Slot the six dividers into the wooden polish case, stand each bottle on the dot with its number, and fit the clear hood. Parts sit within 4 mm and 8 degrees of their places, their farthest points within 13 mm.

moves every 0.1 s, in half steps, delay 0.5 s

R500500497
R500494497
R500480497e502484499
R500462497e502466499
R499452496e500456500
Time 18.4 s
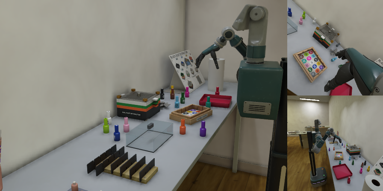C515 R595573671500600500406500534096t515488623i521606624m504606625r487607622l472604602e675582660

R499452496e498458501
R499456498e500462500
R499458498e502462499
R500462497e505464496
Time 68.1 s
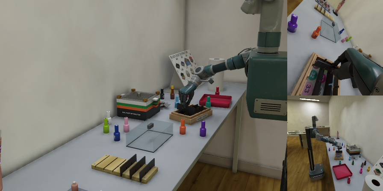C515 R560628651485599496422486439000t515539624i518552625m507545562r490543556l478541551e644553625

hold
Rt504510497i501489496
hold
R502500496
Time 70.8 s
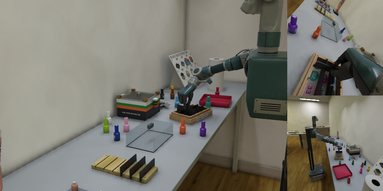C515 R559628650490599493421487440000t515534624i517553626m507545563r490543556l478541551e642555625

R449496398499524498500m500500502r500500502
R449498398499526498500l501500502
R451498399500526500500r500500502
R452496401500526500500
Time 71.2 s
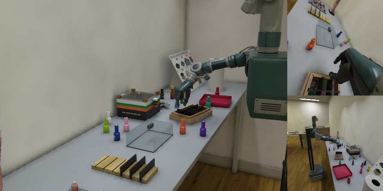C515 R551620635489599494416488447016t515526624i515570626m507544571r490541563l478540556e647551624

R452496404498528501500r500499501l500500501
R453496405500528500500l500499501e450520510
R452496404500530500500e434522510
R450496402500532500500
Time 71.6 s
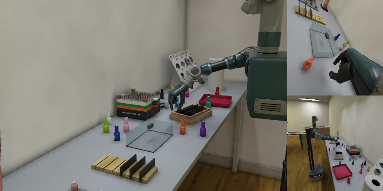C515 R539620612489599496407489464014t515527624i515567626m507543574r490541565l479540558e645552624

R449498400500532500500
R448496399501532502500
R448496399501532502500
R449496398500532500500
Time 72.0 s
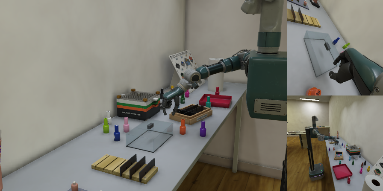C515 R529619592489599498402489483014t515527624i515567626m507543574r490540566l478539559e634557626

R448496399500532500500e365544452
R448496399502532499500e363536439
R449496398502530499500
R451498396502528499500
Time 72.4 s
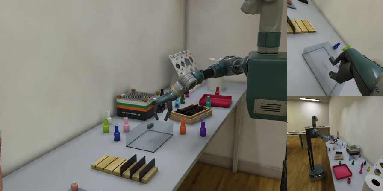C515 R518618571488599501401488506014t515527624i515567626m507543574r490540566l478539559e610567625

R452498398500528500500
R451496399500526500500e401516400
R451496399500524500500e410508392
R449496398502522499500e421506387
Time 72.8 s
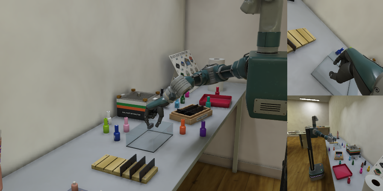C515 R508617553489599503404489526014t515527624i515567626m507543574r490540566l478539559e588574616

R452502401500520500500e434504387
R453506405501516502500
R463524422501512502500
R475542444500508500500
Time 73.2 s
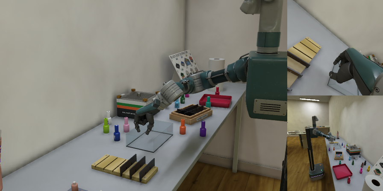C515 R496616529490599505412489547014t515527624i515567626m507543574r490540566l478539559e560580590

R486550468
R493544485e499508483
R499528496e498496497
R502510499
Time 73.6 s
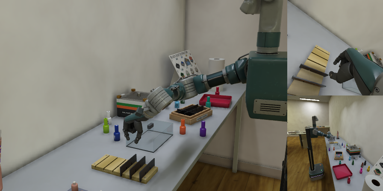C515 R487618511491599507418489556014t515527624i515567626m507543574r490540566l478539559e550581572

hold
hold
R502500499500502500500
hold
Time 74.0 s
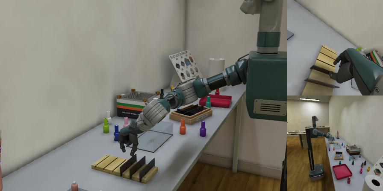C515 R484627505492599507420489559014t515527624i515567626m507543574r490540566l478539559e548584562

R503504498t499504500i500495500
R503516498500498500500i500494500
R503530498498496501500t500505500i501494500
R502538499t500504500i501494500
R502536499t500504500i501494500
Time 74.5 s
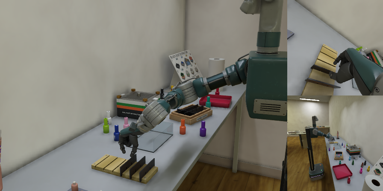C515 R484628505492599506420490559014t515527624i515567626m507543574r490540566l478539559e548583562

R502526499t500504500i500494500
R502518499t500504500i500494500
R502510499t500504500i501494499
Rt500504500i501495499
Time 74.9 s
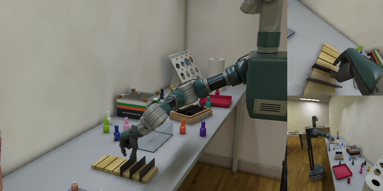C515 R484631505492599506419490558007t515530624i515562626m507544574r490540566l478539559e548585562

Rt500505500
Rt500503499i500496499
Rt500507497i501491497m500500498r500501498l501501498
R502492499t501510496i502487495m500500497r500500497
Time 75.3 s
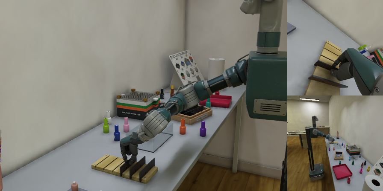C515 R484638505491599506419490558000t515536624i516555626m507544574r490540566l478539559e550588561

R503476500m500500497l501501497
R504454502t502512496m500500497r500500497e490476510
R509432511500498500500m500500497r500500497l500500498e490466523
R515418526500496500500m500500497r500500497l500500498e495464539
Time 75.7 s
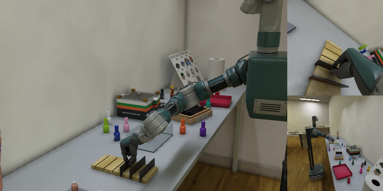C515 R484638505491599506419490558000t515538625i516553626m507544574r490540566l478539559e550588561

R529424551500492500500e509470564
R542442571500488500500m500500497r500500497l500501498e525476589
R550462588500484500500e543480606
R553478596500482500500e559486611
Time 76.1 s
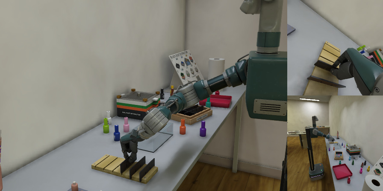C515 R484631505491599506419490558000t515538624i517551625m507544570r490540563l479540556e548584564

R554488597502480499500m500500497r500501498l500501498e574490610
R556494596502478499500e585484608
R556496596500476500500e600476607
R556498596500476500500m500501499r500501499l500500499
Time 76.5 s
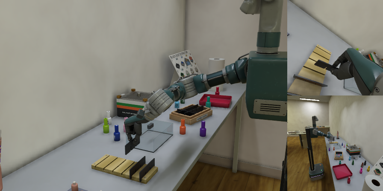C515 R490618515491599505416489553000t515538624i517551625m507544567r490540560l479540554e551580576

R554498597500474500500
R554498597500472500500
R554496597500472500500r499501499
R556496596500472500500e643450552
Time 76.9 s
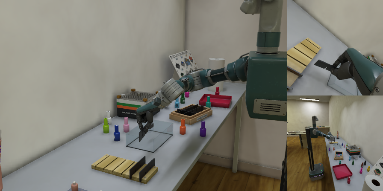C515 R501615536490599504409489540000t515538624i517551625m507544564r490541557l478542552e566577599

R556494596500470500500e641444536
R554496597500470500500e638444523
R554498597500470500500
R554496597500470500500
